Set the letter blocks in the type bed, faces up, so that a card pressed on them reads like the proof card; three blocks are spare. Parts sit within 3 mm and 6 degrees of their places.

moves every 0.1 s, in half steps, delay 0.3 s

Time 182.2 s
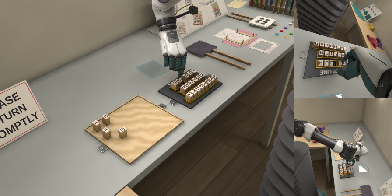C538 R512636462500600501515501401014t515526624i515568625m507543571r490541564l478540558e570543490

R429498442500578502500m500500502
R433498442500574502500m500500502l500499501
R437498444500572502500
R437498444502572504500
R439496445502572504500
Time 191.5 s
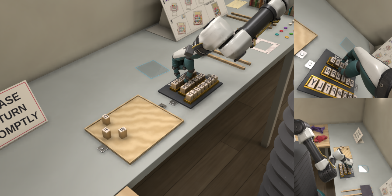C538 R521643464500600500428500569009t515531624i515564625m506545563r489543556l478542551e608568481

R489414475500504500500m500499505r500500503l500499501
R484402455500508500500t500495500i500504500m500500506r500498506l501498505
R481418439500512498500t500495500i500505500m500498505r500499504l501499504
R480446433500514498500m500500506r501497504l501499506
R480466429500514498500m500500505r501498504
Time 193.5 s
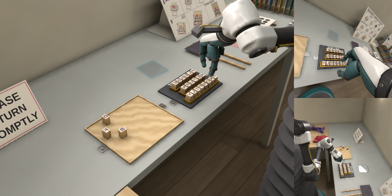C538 R543620447499600500474500597020t515523624i515571625m507543574r491541566l479539559e624582460

R517498511500504498500
hold
hold
hold
R500498496
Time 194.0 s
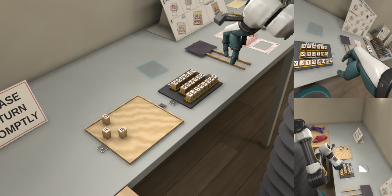C538 R557620458500600500482500598020t515523624i515571625m507543574r491541566l479539559e626563480

hold
hold
hold
hold
hold
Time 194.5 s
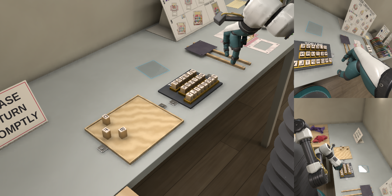C538 R557620458500600500483500598020t515523624i515571625m507543574r491541566l479539559e626563480

hold
hold
hold
hold
hold
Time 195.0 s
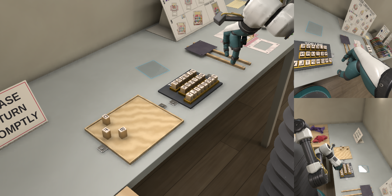C538 R557620458500600500482500598020t515523624i515571625m507543574r491541566l479539559e626563480

hold
hold
hold
hold
hold
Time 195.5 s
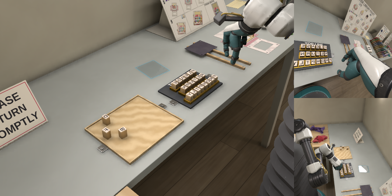C538 R557620458500600500482500598020t515523624i515571625m507543574r491541566l479539559e626563480

done
